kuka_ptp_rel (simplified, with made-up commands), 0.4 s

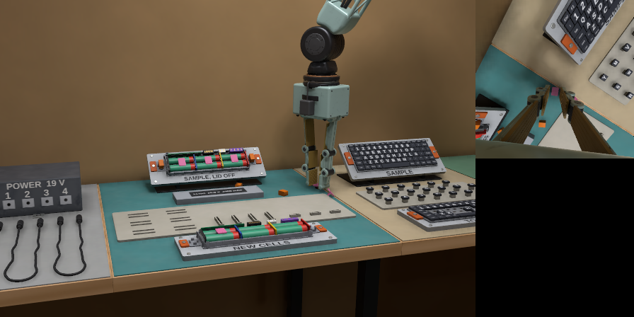R joints 49 36 112 0 32 105, 491 -535 31, 0 0 -100, -43 90 0, 29. Torso joints 15. Base. Camera 1064 738 421, -26 -93 -24, -96 27 0

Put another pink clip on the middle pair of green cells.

GRIP(10.1)
